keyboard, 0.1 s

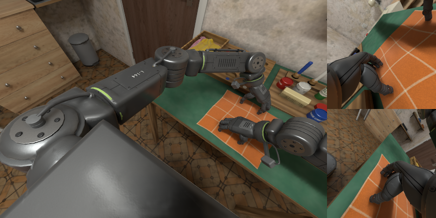R 249 468 181, 8 99 7, -72 1 69, 64, tips 13 1 104, 18 78 105, 3 77 105, -10 78 102, -22 76 91. L 374 467 310, 8 100 2, -72 4 69, 64, tips 13 -1 104, 18 -77 106, 4 -77 105, -11 -77 102, -24 -79 90. Base. Head 34 57. Camera 1280, 0 84 54, 100 0 0

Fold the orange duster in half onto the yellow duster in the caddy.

R> f1 x1 L> f1
